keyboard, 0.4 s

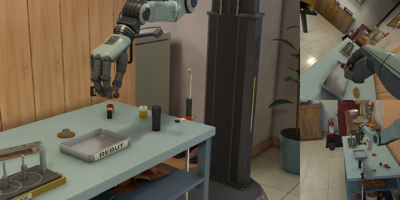R -114 308 1173, -7 99 -10, -58 -12 -80, 15, tips 20 37 149, 31 72 150, 8 72 150, -14 52 68. Camera 482, 0 28 96, 100 -1 0

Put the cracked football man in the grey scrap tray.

> a10 f2 s11 e2 x15
